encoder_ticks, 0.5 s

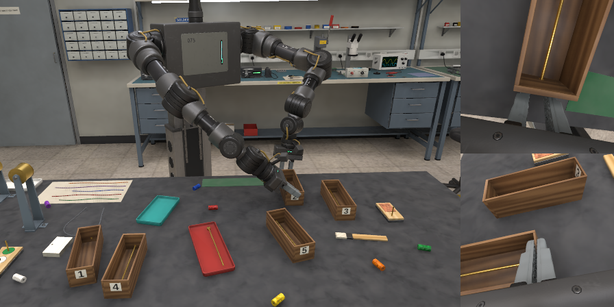R joints 69 1 -122 43 0 13 -91, 692 60 49, 37 68 -63, 88 -48 0, 3. L joints 78 23 -118 90 -48 -10 -53, 509 154 20, 6 -16 -98, -47 -88 12, 21. Torso joints 830. Base. Camera 1514 -666 635, -81 46 -37, 50 87 -2
2833,2056,655,2537,2042,2192,1010,3,2939,2308,709,3069,1507,1935,1447,21,830,0,0,2048

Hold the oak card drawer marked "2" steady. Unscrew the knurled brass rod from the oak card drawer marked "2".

2831,2051,654,2530,2040,2193,1010,0,2928,2019,589,3013,1171,1699,1783,0,831,0,0,2048
